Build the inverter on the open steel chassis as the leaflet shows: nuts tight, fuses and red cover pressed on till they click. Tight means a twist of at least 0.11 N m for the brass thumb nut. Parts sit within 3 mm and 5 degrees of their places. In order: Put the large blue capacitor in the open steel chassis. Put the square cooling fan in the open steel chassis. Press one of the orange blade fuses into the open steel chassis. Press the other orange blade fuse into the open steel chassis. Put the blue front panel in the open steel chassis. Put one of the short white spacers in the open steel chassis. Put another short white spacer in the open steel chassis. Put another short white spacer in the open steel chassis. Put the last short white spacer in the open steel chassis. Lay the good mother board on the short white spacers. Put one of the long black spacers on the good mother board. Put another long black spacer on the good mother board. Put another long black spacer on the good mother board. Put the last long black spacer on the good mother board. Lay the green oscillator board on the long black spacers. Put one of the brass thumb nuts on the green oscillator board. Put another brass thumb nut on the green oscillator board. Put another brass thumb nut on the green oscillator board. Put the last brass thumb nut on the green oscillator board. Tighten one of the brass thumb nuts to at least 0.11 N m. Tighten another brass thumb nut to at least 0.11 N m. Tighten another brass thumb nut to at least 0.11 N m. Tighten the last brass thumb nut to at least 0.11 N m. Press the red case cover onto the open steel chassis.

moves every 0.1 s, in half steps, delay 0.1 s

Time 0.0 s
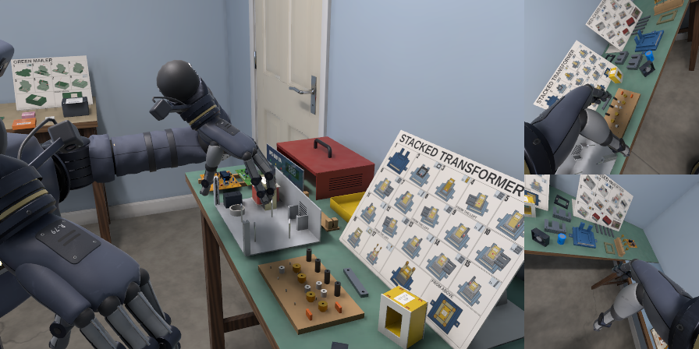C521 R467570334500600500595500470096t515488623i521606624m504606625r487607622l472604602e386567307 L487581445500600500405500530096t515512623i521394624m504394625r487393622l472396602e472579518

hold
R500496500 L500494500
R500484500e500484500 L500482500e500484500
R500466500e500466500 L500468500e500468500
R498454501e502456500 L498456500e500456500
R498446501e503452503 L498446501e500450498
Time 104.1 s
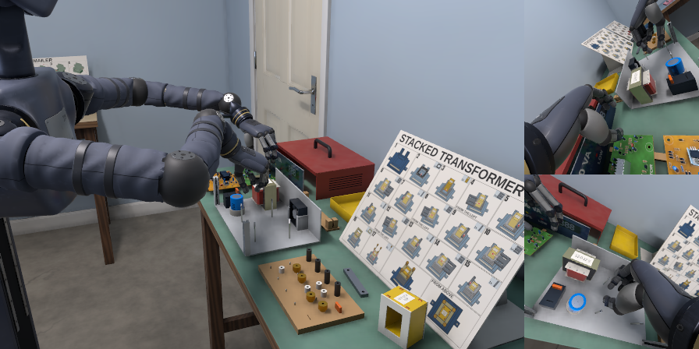C521 R493614526496598518598500521005t515532624i516561625m506544575r490540566l478539559e465569431 L498617587524594476434534567042t515481625i524425626m506422626r490460566l479461560e396571628

R552500385502494500500 Lt500490500i500507500m500512500
R553500383502496500500e469494398 Lt500496500i500505500m500506500
R553500383500496500500e466492410 Lt500496500m500505500
R552500385500496500500e464492419 Lt500497499i499503499m500502499
R552502387502496500500e461492425 Lt501490497i499505498m500506498r500500498l500500498
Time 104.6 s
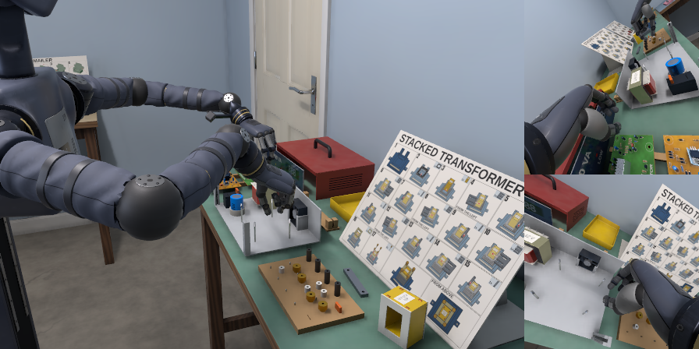C521 R507614494495598518597500526005t515532624i516561625m506544575r490540566l478539559e458568402 L498617587524594476434534567018t515471625i524438626m506437626r490460566l479461560e396571628

R552500385502496500500 Lt500498500i500499500m500501500r500501500l500501500
R553500383500496500500 Li501498501m500499501r500500501
R552500385500496500500 Lr500500501l500500501
R552500387500496500500 Lm500499500
R552500387500496500500
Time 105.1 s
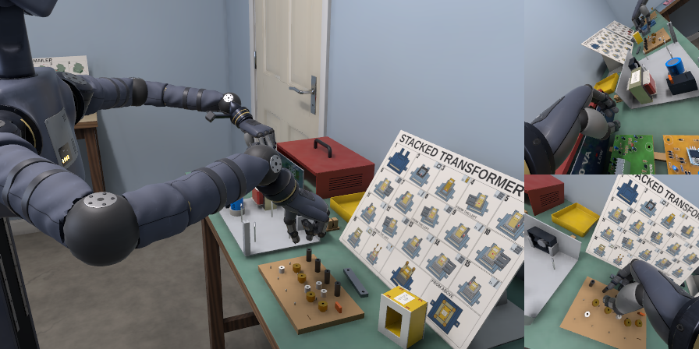C521 R521614462494598519595500530005t515532624i516561625m506544575r490540566l478539559e447567385 L498617587524594476434534567013t515467624i524439626m506439626r490460566l479461560e396571628

R552504387502496500500e482498479
R544532404502496500500e488508489
R532560427500496498500
R518564461
R505550487
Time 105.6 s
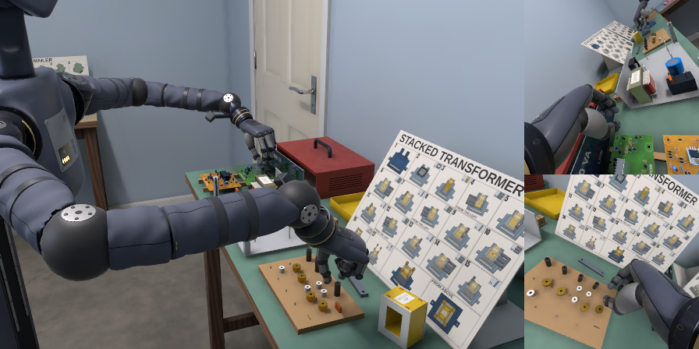C521 R533621435493598520594500533005t515532624i516561625m506544575r490540566l478539559e443570381 L498617587524594476434534567014t515467624i524439626m506439625r490460566l479461560e396571628

R500528500
hold
hold
hold
hold
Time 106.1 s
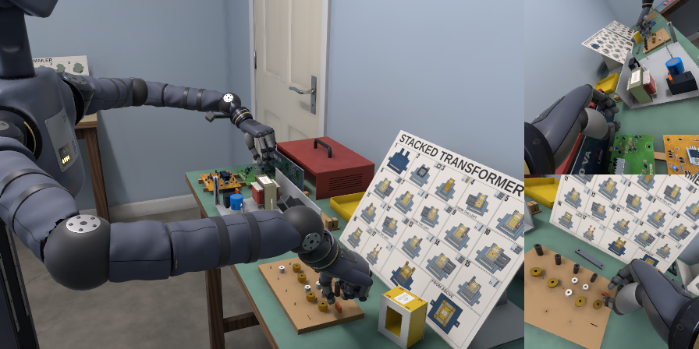C521 R534628433493598520594500534005t515532624i516561625m506544575r490540566l478539559e443573381 L498617588524594476434534567014t515467624i524439626m506439625r490460566l479461560e396571628

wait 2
R500508498
R500518498
R500520500
R500516500
R500510500
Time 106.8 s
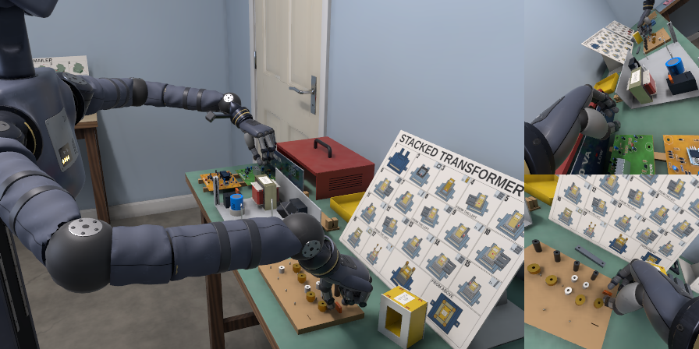C521 R534631433493598520594500534005t515532624i516561625m506544575r490540566l478539559e443574382 L498617587524594476434534567014t515467624i524439626m506439625r490460566l479461560e396571628

hold
hold
Rt500504500i500497500
Rt500505500i500496500
Ri500496500
Rt500504500i500496500
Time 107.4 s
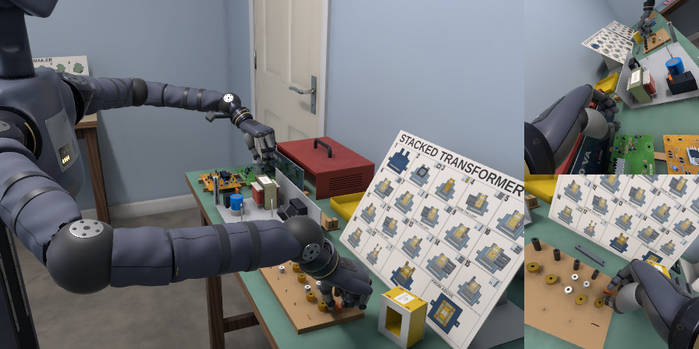C521 R534632433493598520594500534001t515535624i516559625m506544574r490540566l478539559e443575382 L498617588524594476434534567014t515467624i524439626m506439625r490460566l479461560e396571628

Rt500504500i500496500
Rt500504500i500495500
Rt501504499i501495499
Rt502514495i503485494m500500497r500501498l501501498
Rt503524489i505477488r500500497
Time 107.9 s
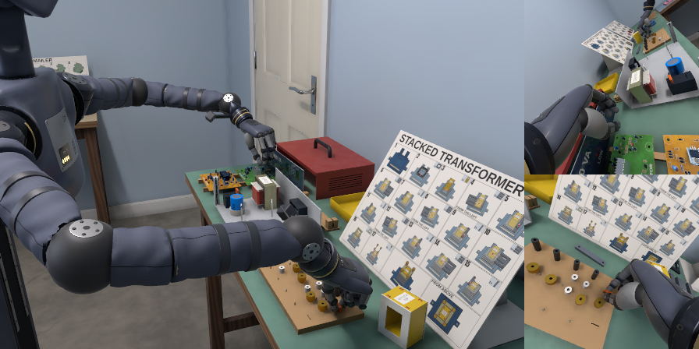C521 R534632433493598520594500534000t515538625i516555626m506544574r490540566l478539559e443574382 L498617588524594476434534567014t515467624i524439626m506439625r490460566l479461560e396571628

Rt503527487i505474486m500500497r500500497l501500497
Rt503527487i505473486m500500497r500500497l500500498
Rm500500497r500500497l500500498
Rm500500497r500500497l501501498
Rm500500497r500500497l501501498
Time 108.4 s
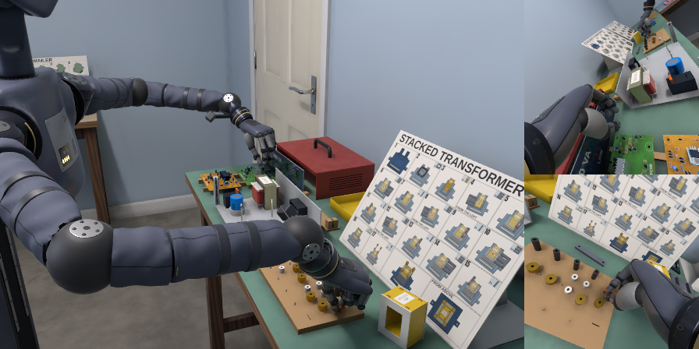C521 R534632433493598520594500533000t515541624i516554625m507544569r490540562l479540556e443575382 L498617588524594476434534567014t515467624i524439626m506439625r490460566l479461560e396571628

hold
R500498500m500500497r500501497l500500498
R500488500
R500474500m500500497l500501498
R498462501
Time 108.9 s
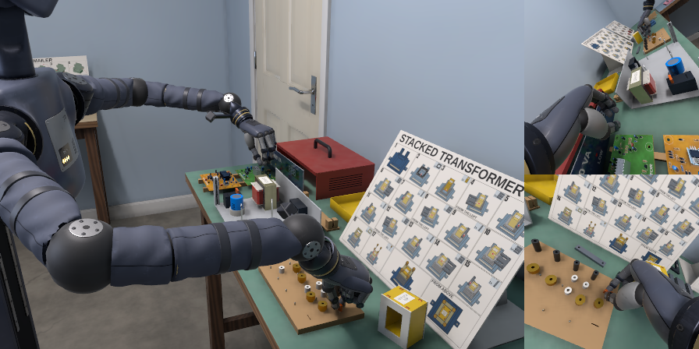C521 R534631433493598520594500533000t515541624i517554625m507544565r490541557l479540552e443574382 L498617588524594476434534567014t515467624i524439626m506439625r490460566l479461560e396571628

R493456511t504526488m500501498r499501499l500501499
R478458542e503478497
R462464573e504476499
R450476595t505525488r500502499
R444486606
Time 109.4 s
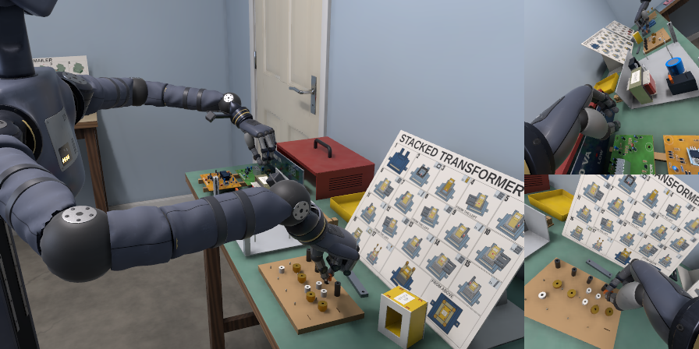C521 R528620444494598520594499533000t514541624i517554625m507545563r490542556l478542551e443569381 L498617587524594476434534567014t515467624i524439626m506439625r490460566l479461560e396571628

R443492610
R442492612
R443492610e532496539
R441492609
R441492609
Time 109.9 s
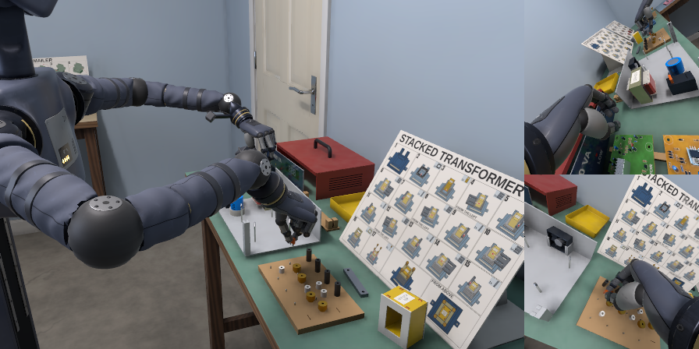C521 R513618475494598520594499533000t514541624i517554625m507545563r490543556l478542551e449569387 L498617587524594476434534567014t515467624i524439626m506439625r490460566l479461560e396571628

R443492610t506525488
R443492610
R443492610e538504583
R441492609e535498587
R443492608e530498596
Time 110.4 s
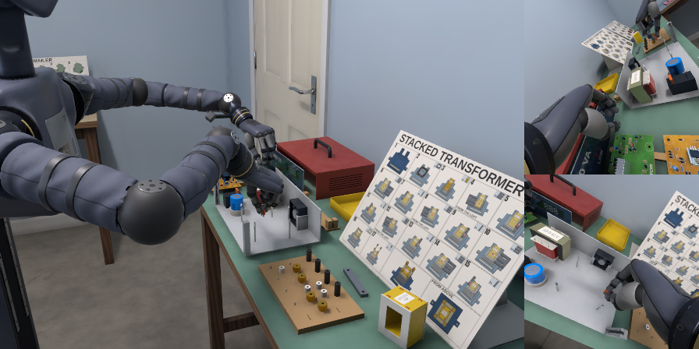C521 R497615506493598520594500533000t514541624i517554625m507545563r490543556l478542551e459571406 L498617588524594476434534567014t515467624i524439626m506439625r490460566l479461560e396571628

R443492608e525502603
R443492610e518500603
R441492609e511500610
R443494608e502502610
R448510597e494508601
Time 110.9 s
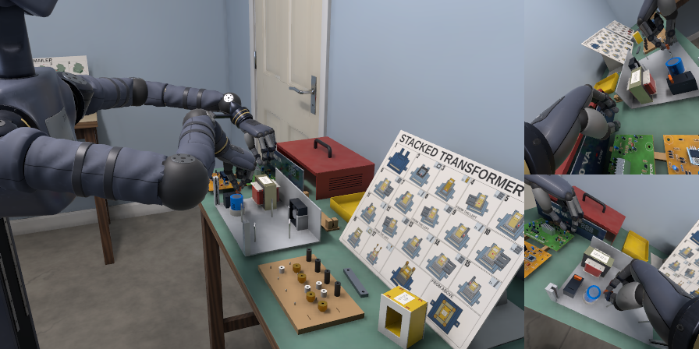C521 R481613536493598520594500534000t514541624i517554625m507545563r490543556l478542551e465570434 L498617588524594476434534567014t515467624i524439626m506439625r490460566l479461560e396571628

R456526580e489516582
R474536547e490518551
R490538516t507525488
R500524500
R500508498
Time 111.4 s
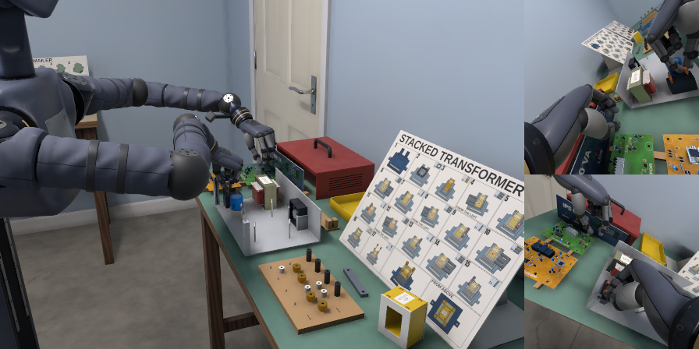C521 R473621551493598519594500533000t515541624i517554625m507545563r490543556l478542551e463574452 L498617588524594476434534567014t515467624i524439626m506439625r490460566l479461560e396571628

hold
hold
R500500500500502500500
hold
hold
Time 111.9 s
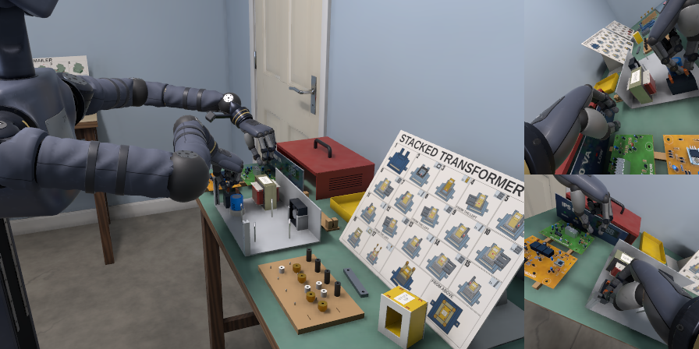C521 R474622551493598520595500533000t515541624i517554625m507545563r490543556l478542551e463575452 L498617588524594476434534567014t515467624i524439626m506439625r490460566l479461560e396571628

R498500500500506498500
R498500500503512497500
R497502497503520495500
R497502497504526493500
R498502500504522493500
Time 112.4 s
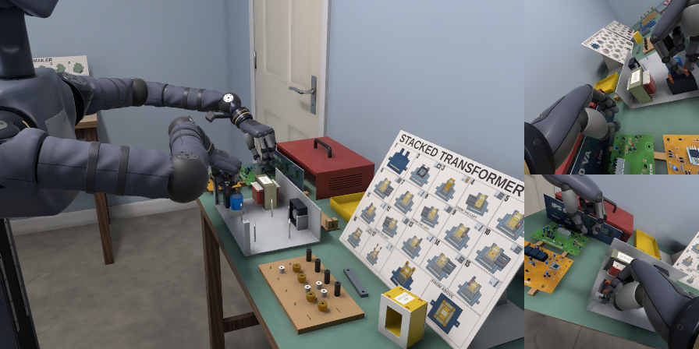C521 R473622550499598522598496521000t515541624i517554625m507545563r490543556l478542551e463576453 L498617588524594476434534567014t515467624i524439626m506439625r490460566l479461560e396571628

R498502501501516494500
hold
hold
hold
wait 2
R500500498500496500500
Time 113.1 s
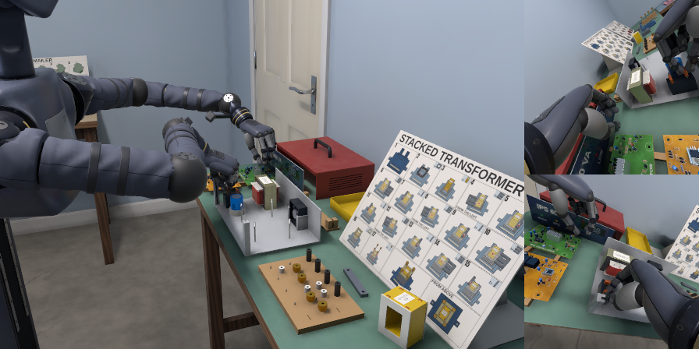C521 R473622550504597523599493512000t515541624i517554625m507545563r490543556l478542551e462577457 L498617588524594476434534567014t515467624i524439626m506439625r490460566l479461560e396571628

R503500497500494502500
R503502497
hold
R500502500
R500502500
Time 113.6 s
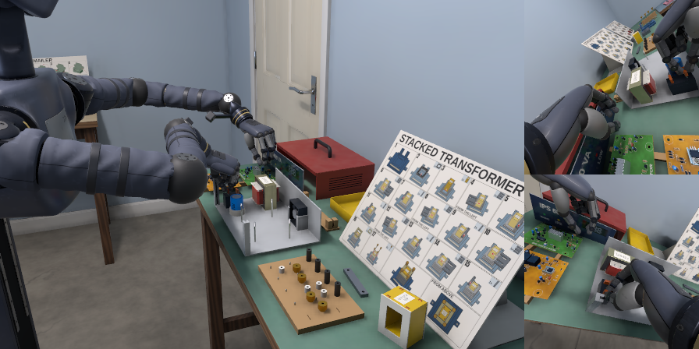C521 R474623550503597523599494514000t515541624i517554625m507545563r490543556l478542551e462577455 L498617588524594476434534567014t515467624i524439626m506439625r490460566l479461560e396571628

R500504500
hold
R500504500
hold
R500504500
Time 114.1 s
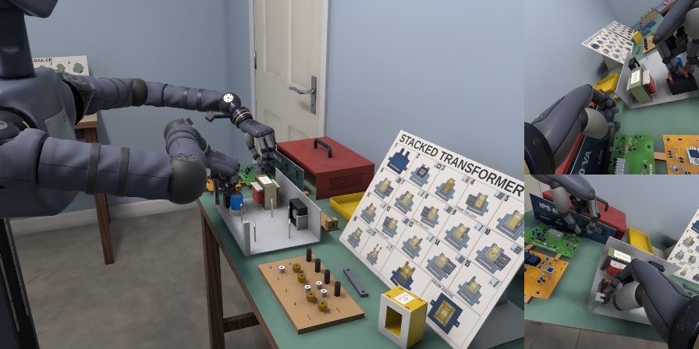C521 R474623550503597523599494514000t515541624i517554625m507545563r490543556l478542551e462578455 L498617588524594476434534567014t515467624i524439626m506439625r490460566l479461560e396571628

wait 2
R500506500t508533482i507465479
R500508500t509535480i508464477
R500510500i508463477
R500510500
R500510498
